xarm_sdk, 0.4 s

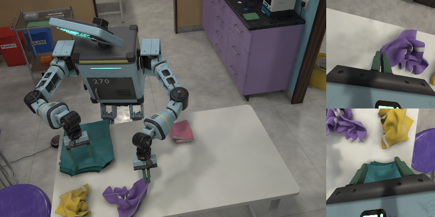R 588 -75 1002, 18 7 -98, 38 -92 1, 77. L 664 251 915, 38 8 -92, 19 -98 0, 5. Base. Camera 1591 427 2172, -76 -6 -65, -5 100 -5
right.set_servo_cartesian([588.4, -74.5, 1001.6, 179.7, -11.3, 22.6])
right.set_gripper_position(595)
left.set_servo_cartesian([663.9, 250.6, 914.8, -179.9, -22.5, 11.1])
left.set_gripper_position(41)
base.move(0.0, 0.0, 0.0)

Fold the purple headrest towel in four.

right.set_servo_cartesian([572.1, -79.3, 1013.6, 181.4, -19.1, 33.8])
right.set_gripper_position(565)
left.set_servo_cartesian([637.8, 246.3, 981.9, -180.0, -25.5, 7.9])
left.set_gripper_position(51)
base.move(-0.2, 0.1, 0.0)
